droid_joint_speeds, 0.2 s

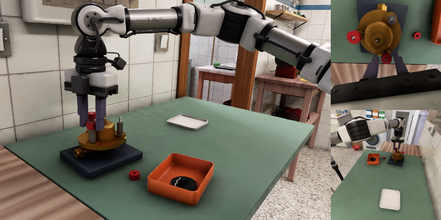R joints 15 112 -100 81 -67 84 142, 770 248 974, 0 0 -100, -98 -18 0, 35. Torso joints 609. Base. Camera 322 626 1183, 53 -80 -29, -83 -56 5

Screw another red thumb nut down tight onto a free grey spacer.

[0.02, -0.15, 0.19, -0.01, -0.18, 0.15, -2.05, 0.68, 0.000, 0.000, 0.000, 0.00]
